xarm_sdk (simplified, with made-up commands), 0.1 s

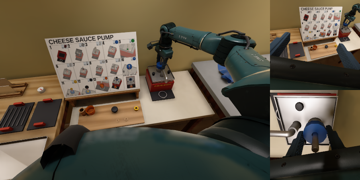R 553 -422 162, -1 0 -100, 100 -4 -1, 51. L 291 295 532, 72 -56 -40, -63 -78 -6, 110. Base. Head -25 52. Camera 97 -32 644, 56 -26 -79, -42 -91 0
right.set_servo_cartesian([553.0, -422.0, 162.1, -179.4, -0.1, 87.6])
right.set_gripper_position(393)
left.set_servo_cartesian([291.3, 295.1, 532.2, -172.0, -65.9, -46.4])
left.set_gripper_position(850)
base.move(0.0, 0.0, 0.0)
head.move(-25.1, 52.0)

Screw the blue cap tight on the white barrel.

right.set_servo_cartesian([552.8, -422.4, 161.1, -179.3, 0.4, 60.8])
right.set_gripper_position(315)
left.set_servo_cartesian([291.5, 295.1, 532.1, -172.0, -65.9, -46.4])
